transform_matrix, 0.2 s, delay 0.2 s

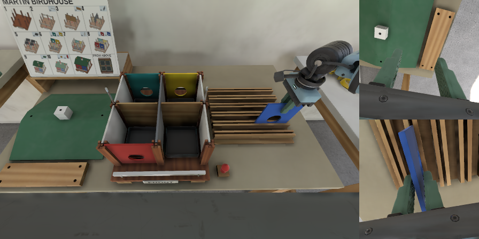R 534 -389 874, 0 0 -100, 100 1 0, 15. L 424 410 1103, -1 1 -100, -100 -2 1, 50. Base. Head 0 56. Camera 178 0 1316, 57 0 -82, 0 -100 0
right matrix: -0.013 1.000 -0.001 0.534 1.000 0.013 0.002 -0.389 0.002 -0.001 -1.000 0.874; gripper: 0.015
left matrix: 0.017 -1.000 -0.008 0.424 -1.000 -0.017 0.006 0.410 -0.007 0.008 -1.000 1.103; gripper: 0.050
base: 0.000 0.000 0.000
head: -0.002 0.970

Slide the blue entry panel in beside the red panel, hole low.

right matrix: -0.013 1.000 0.000 0.534 1.000 0.013 0.002 -0.389 0.002 0.000 -1.000 0.877; gripper: 0.000
left matrix: 0.017 -1.000 -0.008 0.423 -1.000 -0.017 0.006 0.410 -0.007 0.008 -1.000 1.104
